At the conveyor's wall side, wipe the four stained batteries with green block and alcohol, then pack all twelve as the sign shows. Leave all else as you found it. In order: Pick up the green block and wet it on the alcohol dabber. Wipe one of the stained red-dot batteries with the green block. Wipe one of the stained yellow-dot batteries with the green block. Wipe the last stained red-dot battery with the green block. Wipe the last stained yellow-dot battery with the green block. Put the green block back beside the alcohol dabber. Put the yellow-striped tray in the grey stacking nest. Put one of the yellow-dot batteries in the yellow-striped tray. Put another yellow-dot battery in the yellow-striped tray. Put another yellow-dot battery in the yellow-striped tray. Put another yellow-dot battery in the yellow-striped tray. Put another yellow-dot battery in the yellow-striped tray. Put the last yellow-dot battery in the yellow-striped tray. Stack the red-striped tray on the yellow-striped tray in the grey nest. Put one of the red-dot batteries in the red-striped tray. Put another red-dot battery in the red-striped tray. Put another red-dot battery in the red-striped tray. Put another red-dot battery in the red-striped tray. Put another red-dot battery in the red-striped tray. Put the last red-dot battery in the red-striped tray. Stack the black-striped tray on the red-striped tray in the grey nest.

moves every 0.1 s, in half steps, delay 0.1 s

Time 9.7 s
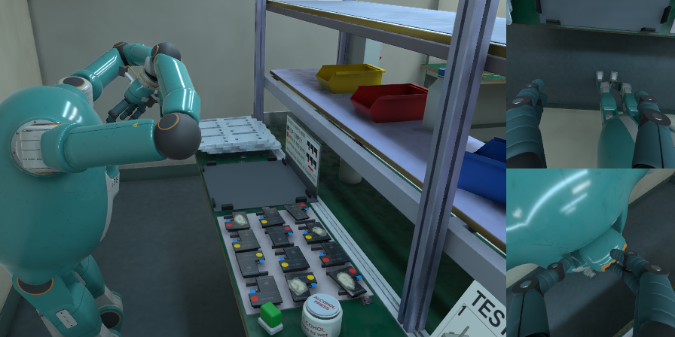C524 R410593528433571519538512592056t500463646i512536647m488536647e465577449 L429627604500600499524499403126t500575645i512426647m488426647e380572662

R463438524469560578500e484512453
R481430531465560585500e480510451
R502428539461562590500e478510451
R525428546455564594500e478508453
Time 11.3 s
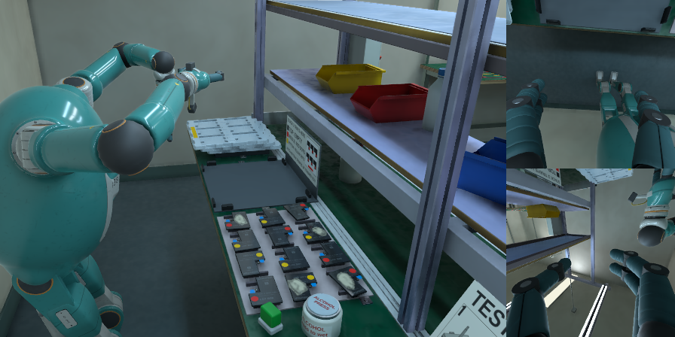C524 R471569551524507597403493524056t500462646i512536647m488536647e448572420 L429627604500600499524499403126t500575645i512426647m488426647e380573662

R572588427491566606500e479486483
R549590418491568600500e480486486
R531592411491570593500e481486488
R511586407492570587500
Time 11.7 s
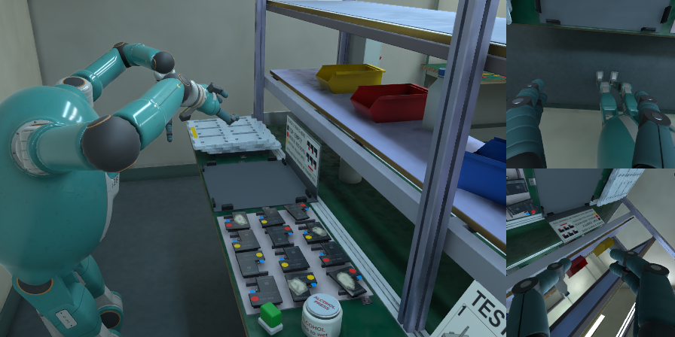C524 R485589535548544576455438564056t500462646i512536647m488536647e443569417 L429627604500600499524499403126t500575645i512426647m488426647e381573662

R494582405490568580500
R481574407489566573500
R469562408489566567500
R459552413487562560500
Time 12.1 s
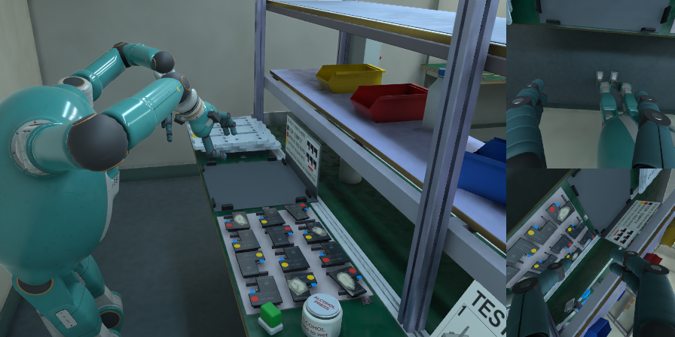C524 R483606514544577547529438573056t500462646i512536647m488536647e439567413 L429627604500600499524499403126t500575645i512426647m488426647e380573662

R452544419485558554500
R449534426484554547500
R451526433484548541500
R452518441484544537500
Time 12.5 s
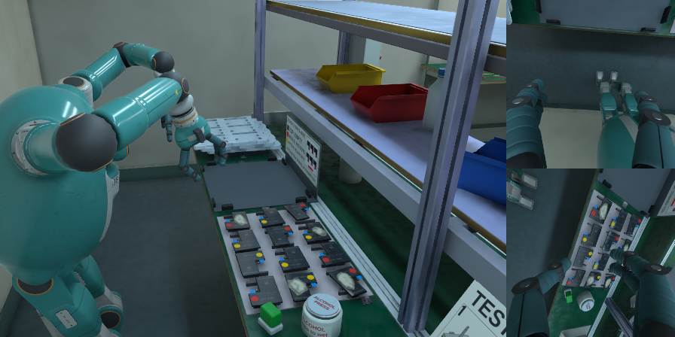C524 R473616496526594523576466555056t500462646i512536647m488536647e435566411 L429627604500600499524499403126t500575645i512426647m488426647e380573662

R454512448483538532500
R457508455485532526500
R463504462488526521500
R471502469489522517500e489492500
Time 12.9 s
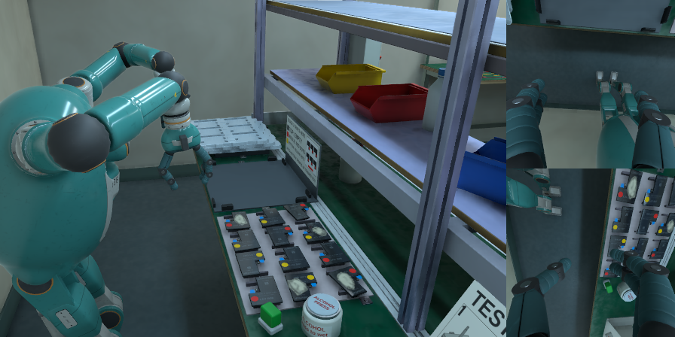C524 R463618485509599507593489535056t500462646i512536647m488536647e433566409 L429627604500600499524499403126t500575645i512426647m488426647e380573662

R478502479490516513500
R484500485493510508500
R490500492496506505500
hold
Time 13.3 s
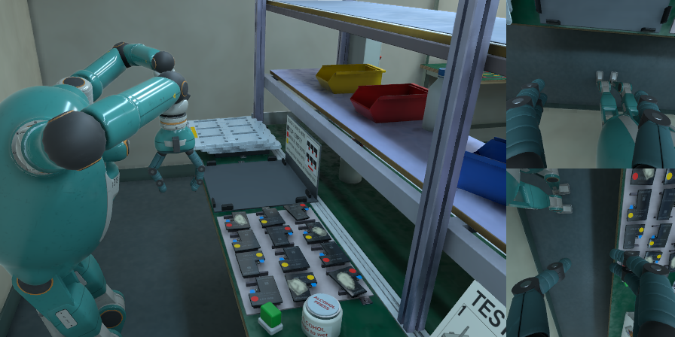C524 R458618480501600500597499525056t500462646i512536647m488536647e431564409 L429627604500600499524499403126t500575645i512426647m488426647e380573662

R501500498
hold
hold
hold
B504497500
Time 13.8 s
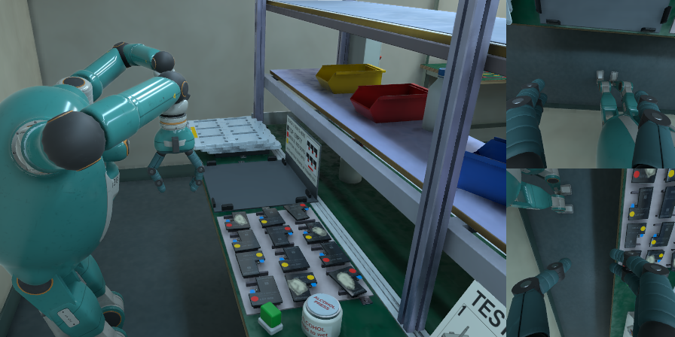C524 R458618480500600500597500524056t500462646i512536647m488536647e431564409 L429627604500600499524499403126t500575645i512426647m488426647e380573662

B512491500
B521484499
B529478499
B535473499
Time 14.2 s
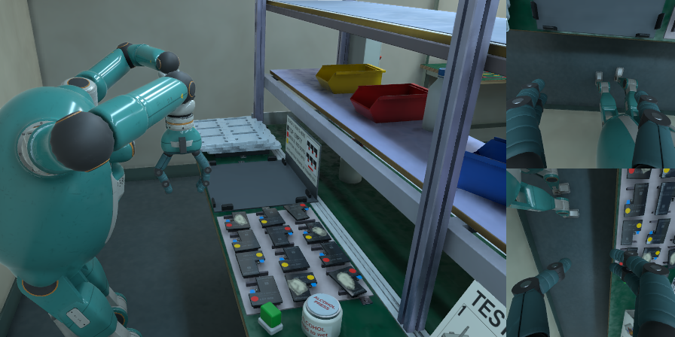C524 R464618477501600500597499524056t500462646i512536647m488536647e436564406 L436627601500600499524499403126t500575645i512426647m488426647e386573660

B540469499
B544466499
B546465500
B545465500
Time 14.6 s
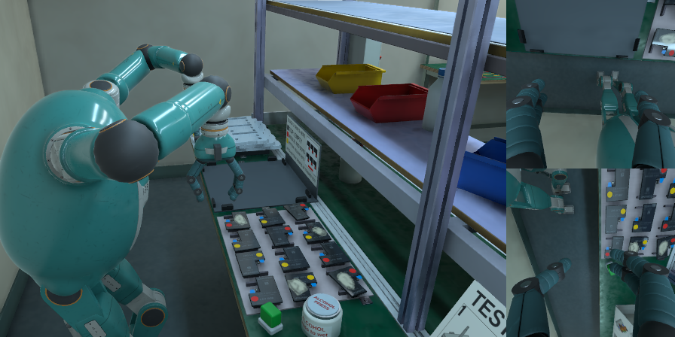C524 R485618467500600500597500524056t500462646i512536647m488536647e455564398 L457627592500600499524499403126t500575645i512426647m488426647e405573651

B543466499
B540469499
B536473499
B530477499
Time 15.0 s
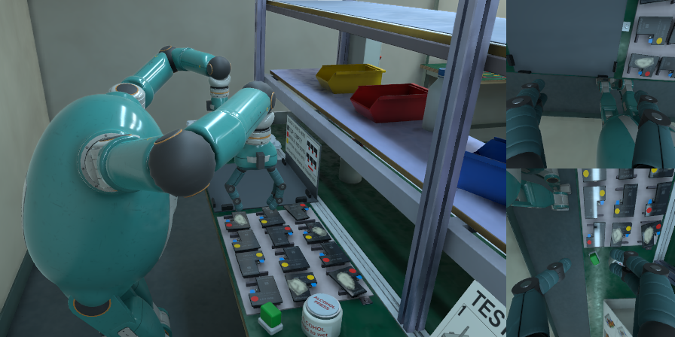C524 R506618458500600500597500524056t500462646i512536647m488536647e477564388 L478627582500600499524499403126t500575645i512426647m488426647e428573642

B522483499
B514489500
hold
hold
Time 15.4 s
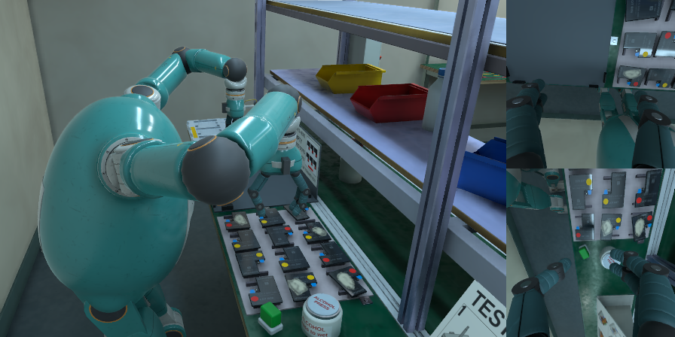C524 R517618453500600500597500523056t500462646i512536647m488536647e488564383 L489627578500600499524499403126t500575645i512426647m488426647e440573636

hold
hold
hold
hold
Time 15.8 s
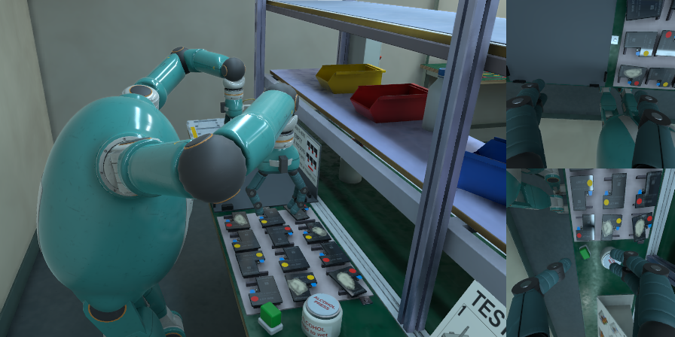C524 R515618454500600500597500524056t500462646i512536647m488536647e488564383 L488627578500600499524499403126t500575645i512426647m488426647e440573636

hold
hold
E496508
E486531
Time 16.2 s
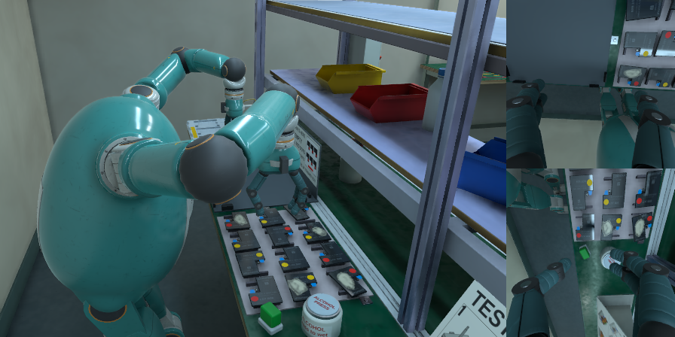C524 R516618453500600500597500524056t500462646i512536647m488536647e488564383 L488627578500600499524499403126t500575645i512426647m488426647e440573636

E472563
E457597
E446620
E442629
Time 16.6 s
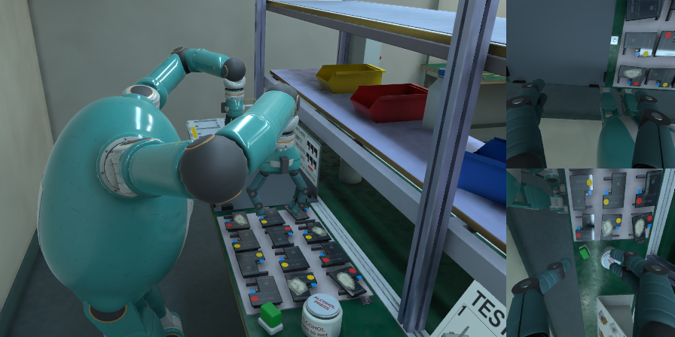C524 R516618453500600500597500524056t500462646i512536647m488536647e489564383 L488627578500600499524499403126t500575645i512426647m488426647e440573636

E446620
E457596
E472561
hold
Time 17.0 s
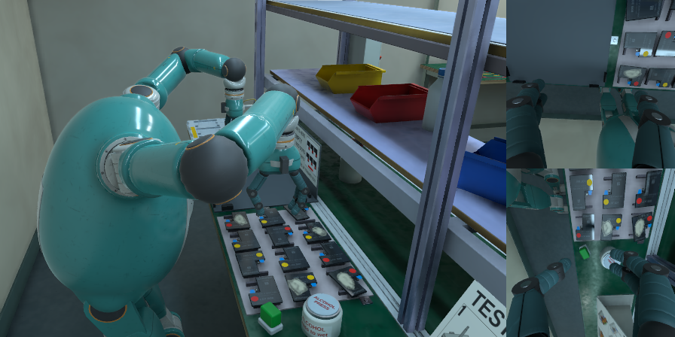C524 R516618453500600500597500524056t500462646i512536647m488536647e488564383 L488627578500600499524499403126t500575645i512426647m488426647e440573636

hold
hold
hold
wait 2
R498514490500496500500
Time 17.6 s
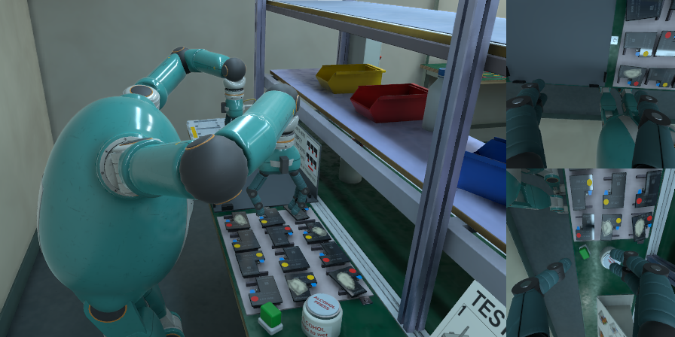C524 R516618453500600500597500524056t500462646i512536647m488536647e488564383 L488627578500600499524499403126t500575645i512426647m488426647e440573636

R498532480500488500500
R496554466500480500500
R493572454500476500500
R493584446500472500500
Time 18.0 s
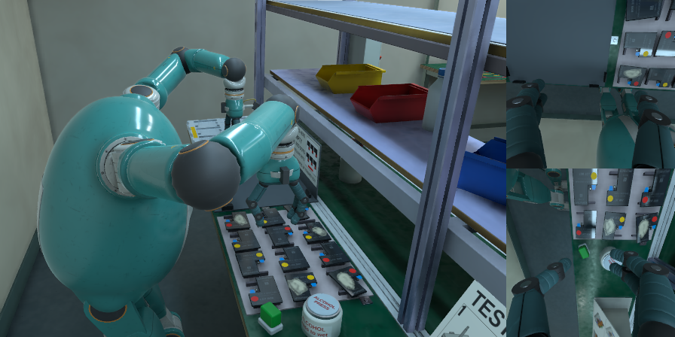C524 R515625449500600500595500531056t500462646i512536647m488536647e485566380 L488627578500600499524499403126t500575645i512426647m488426647e440573636

R493588444500468500500
R493590446500468500500
R493588452500472498500
R496580468500482498500
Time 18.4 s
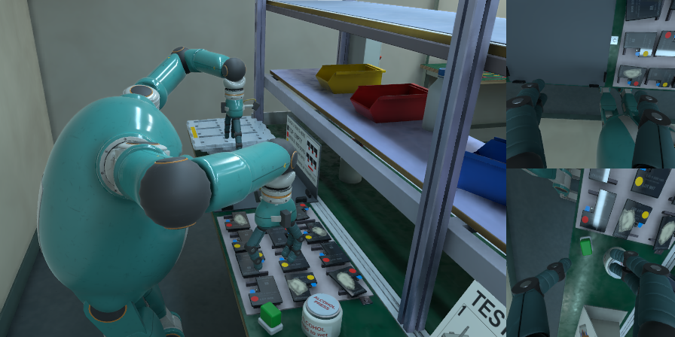C524 R514644438500600500586500552056t500462646i512536647m488536647e476570374 L488627578500600499524499403126t500575645i512426647m488426647e440573636

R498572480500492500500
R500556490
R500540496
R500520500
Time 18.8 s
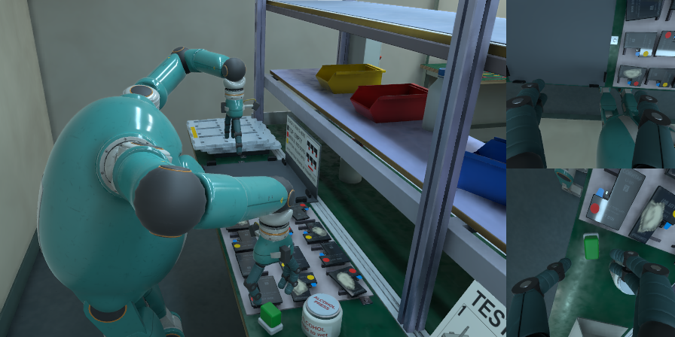C524 R513659433500600501581500559056t500462646i512536647m488536647e475572373 L488627578500600499524499403126t500575645i512426647m488426647e440573636

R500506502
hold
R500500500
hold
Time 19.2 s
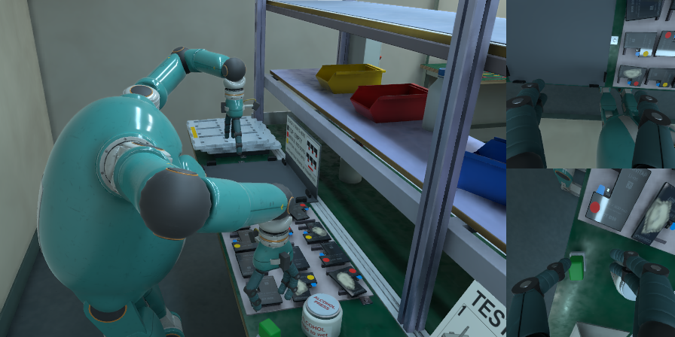C524 R513662433500600501581500559056t500462646i512536647m488536647e476573373 L488627578500600499524499403126t500575645i512426647m488426647e440573636

hold
R498500488
R498500474
R495500458500502500500
R495500450500504500500
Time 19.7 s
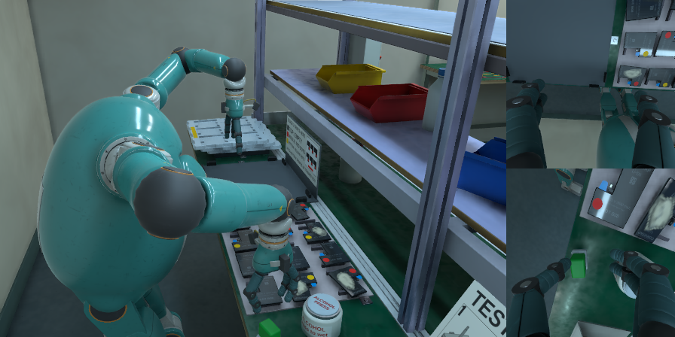C524 R513662430500600501581500559056t500462646i512536647m488536647e474572373 L488627578500600499524499403126t500575645i512426647m488426647e440573636

R495500456
R498500470
R500500486
hold
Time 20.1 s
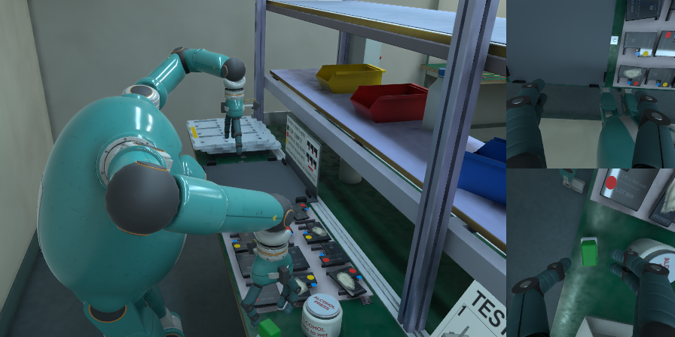C524 R512662421500600501582500557056t500462646i512536647m488536647e466569371 L488627578500600499524499403126t500575645i512426647m488426647e440573636

hold
R500500500
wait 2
R500512500500500498500t500501500i500499500m500499500
R500524500t500509499i500494499m500494499
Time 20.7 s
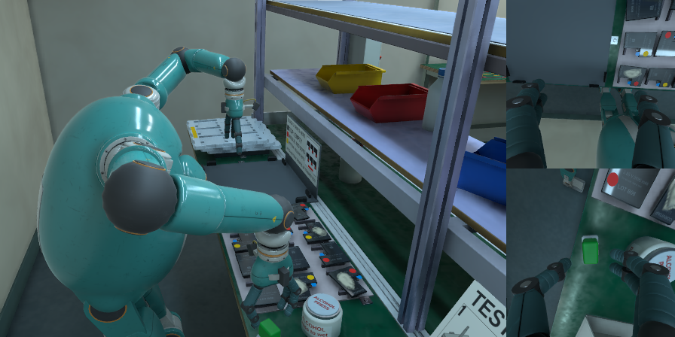C524 R512662420500600501582499557056t500462646i512536647m488536647e466569371 L488627578500600499524499403126t500575645i512426647m488426647e440573636

R498532500500500498500t500503500i500497500m500497500
R500536500500500498500t500508499i500494499m500494499
R500538500t500516496i500486498m500486498
R500536498t500504500i500497500m500497500
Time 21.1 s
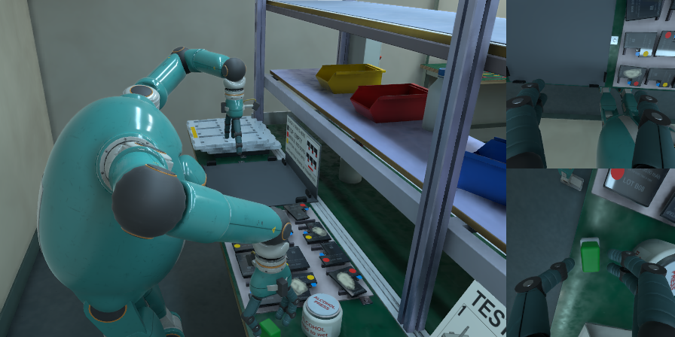C524 R512669421502600501582498557045t500469645i512531646m488531646e468571371 L488627578500600499524499403126t500575645i512426647m488426647e440573636

R502532498t500495501i500502501m500502501
R500526500
R500514500t500494501
Ri500502500m500502500
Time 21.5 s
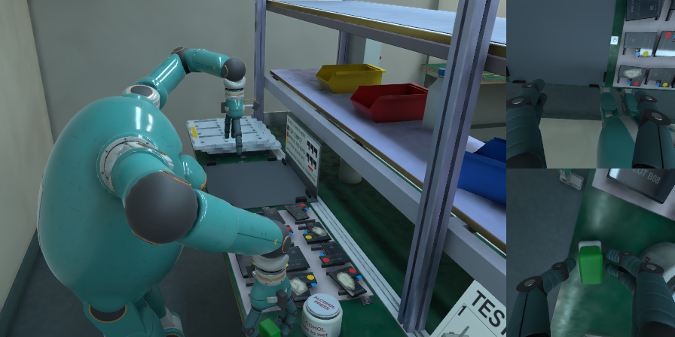C524 R512676421501600501582498557044t500469645i512530647m488530647e472573372 L488627578500600499524499403126t500575645i512426647m488426647e440573636

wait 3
Rt500505500i500495500m500495500
hold
Rt500505500i500495500m500495500
Rt500505500i500495500m500495500
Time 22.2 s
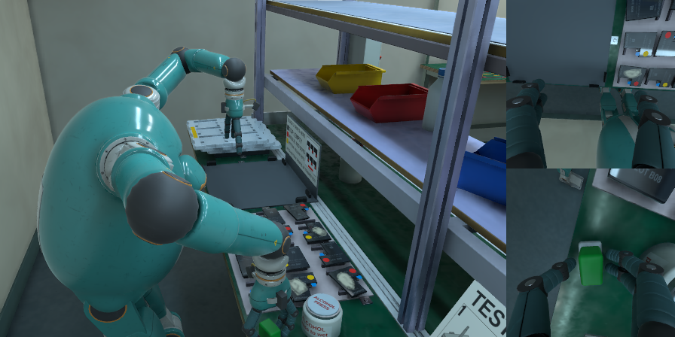C524 R512676420502600501582498557040t500471645i512528647m488528647e472574372 L488627578500600499524499403126t500575645i512426647m488426647e440573636

Rt500505500i500495500m500495500
Rt500505500i500495500m500495500
Rt500505500i500495500m500495500
Rt500505500i500495500m500495500
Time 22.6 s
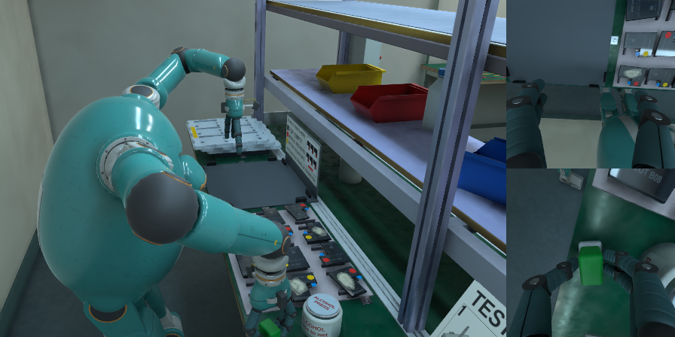C524 R512676420502600501582498557029t500477645i512523647m488523647e472574372 L488627578500600499524499403126t500575645i512426647m488426647e440573636

Rt500499500i500499500m500498500
Rt500508497i500494498m500494498
Rt500517493i500487495m500488495
Rt500524489i500482493m500483493
Rt500522490
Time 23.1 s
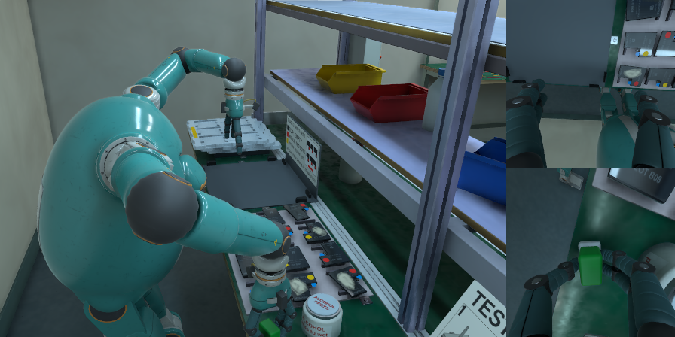C524 R512676420502600501582498557023t500480645i512520646m488520646e472574372 L488627578500600499524499403126t500575645i512426647m488426647e440573636

Rt500521491m500483494
Rt500519492
Ri500484494
hold
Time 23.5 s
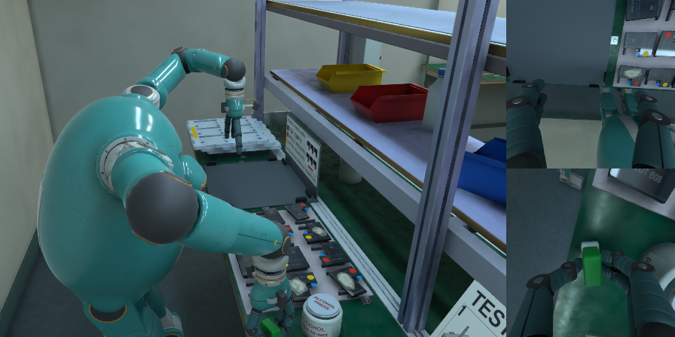C524 R512676420502600501582498557015t500484643i512517645m488517645e472574372 L488627578500600499524499403126t500575645i512426647m488426647e440573636

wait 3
R500490500
R500474500
R500454502
R498436502
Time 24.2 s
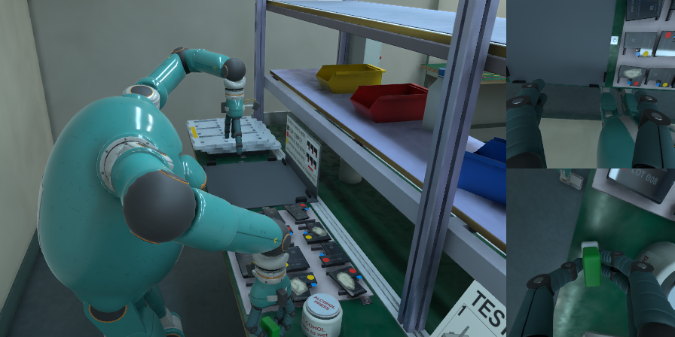C524 R512673420502600501582498557015t500484643i512517645m488517645e471573372 L488627578500600499524499403126t500575645i512426647m488426647e440573636

R500428500
R504426502
R524438510500510500500
R554458519500528500500
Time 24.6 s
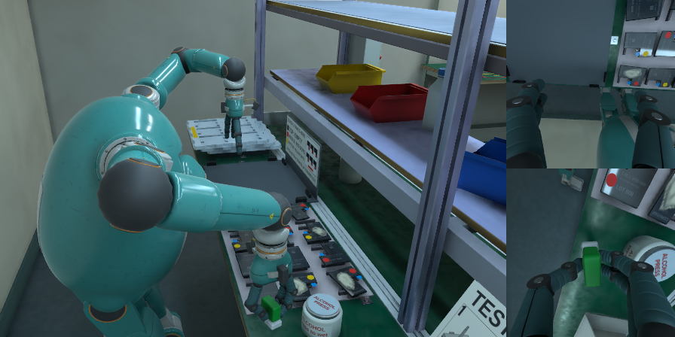C524 R513659421502600501582498557015t500484643i512517645m488517645e464568371 L488627578500600499524499403126t500575645i512426647m488426647e440573636

R578478529500542500500
R590492533500546500500
R582498531500538500500e576516527
R564498525500524500500
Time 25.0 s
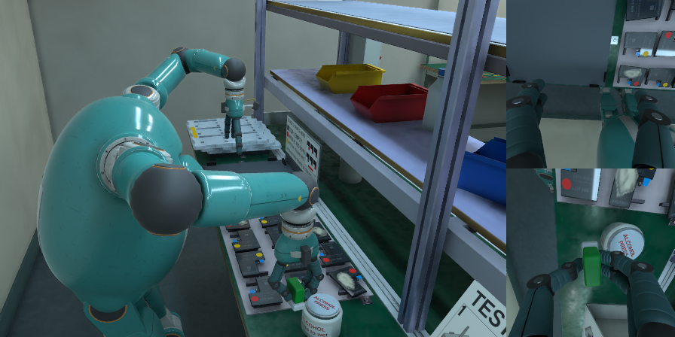C524 R527653426502600500594498534015t500484643i512517645m488517645e476572374 L488627578500600499524499403126t500575645i512426647m488426647e440573636

R550498519500512498500
R542508515500504500500
R534514512
R518524506
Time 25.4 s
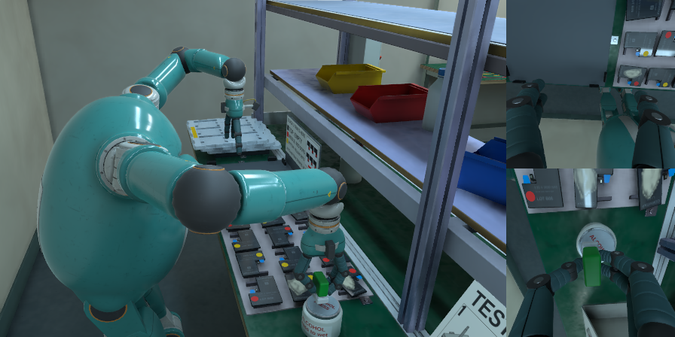C524 R539653431502600500597498522015t500484643i512517645m488517645e487574379 L488627578500600499524499403126t500575645i512426647m488426647e440572636

R504526502
R500522500
R500518500
R500516498
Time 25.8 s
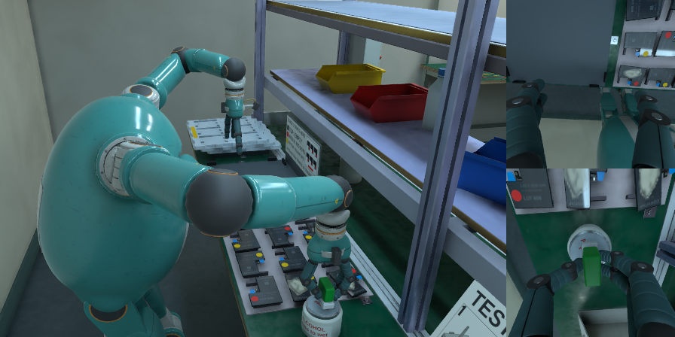C524 R542658432502600500597498523015t500484643i512517645m488517645e490576380 L488627578500600499524499403126t500575645i512426647m488426647e440572636

R500512500
hold
hold
hold
